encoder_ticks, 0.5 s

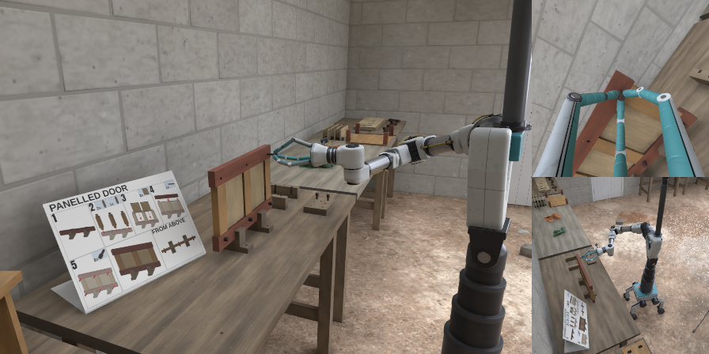R joints 70 38 -89 113 -19 -65 -88, 739 -22 1097, 98 19 -7, -7 -2 -100, 7, tips 0 -9 198, 10 6 198, -8 5 198. Torso joints 328. Base. Camera -79 1221 1439, 55 -79 -28, -82 -57 0
2849,2478,1040,3333,1833,1313,1051,7,0,-9,198,10,6,198,-8,5,198,328,0,0,2048

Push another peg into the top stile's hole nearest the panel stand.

2855,2455,1044,3281,1840,1337,1055,26,0,13,189,-19,-11,184,20,-12,184,328,0,0,2048
